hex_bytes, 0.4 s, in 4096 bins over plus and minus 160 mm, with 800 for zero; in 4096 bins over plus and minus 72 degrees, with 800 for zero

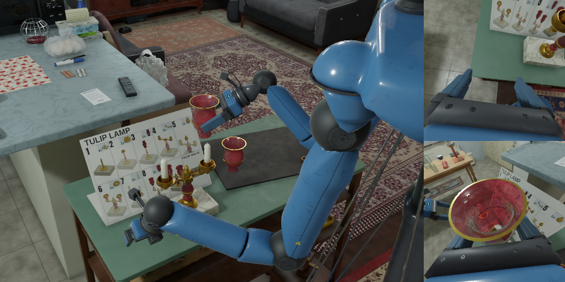R -22 716 1234, -83 53 -13, -16 0 99, 81. L -184 904 922, -28 82 50, 86 -2 50, 94. Base. Camera 1783, 0 54 84, 100 0 0

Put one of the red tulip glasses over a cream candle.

A435E0B8A8368057CF30F800800800800800800000800800800
